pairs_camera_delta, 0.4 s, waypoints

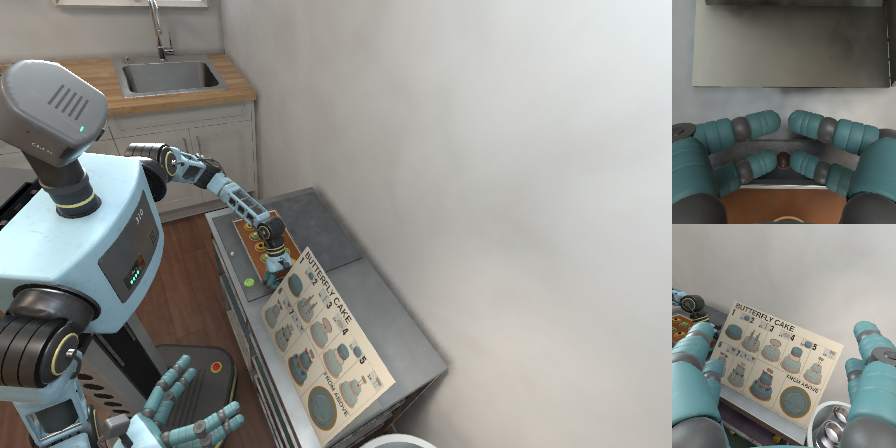R -206 270 528, 61 -44 65, 79 32 -53, 112, tips 19 -66 131, 19 66 131, -19 66 131, -19 -66 131. L -176 223 1121, 14 94 31, -86 28 -44, 4, tips 19 10 108, 19 -10 108, -19 -13 109, -19 12 109. Base. Camera 988, 14 -69 -71

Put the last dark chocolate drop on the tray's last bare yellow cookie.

R: position x=+0 y=+0 z=+0 rotation rx=+0.0 ry=+0.1 rz=-0.1 | L: position x=+7 y=-25 z=-11 rotation rx=+0.6 ry=-3.3 rz=-3.3 grip=+1 thumb thumb_x=+0 thumb_y=+0 thumb_z=+0 index index_x=+0 index_y=+0 index_z=+0 middle middle_x=+0 middle_y=+1 middle_z=+0 ring ring_x=+0 ring_y=-2 ring_z=-1 | base forward=+0 left=+0 turn_left=+0.0
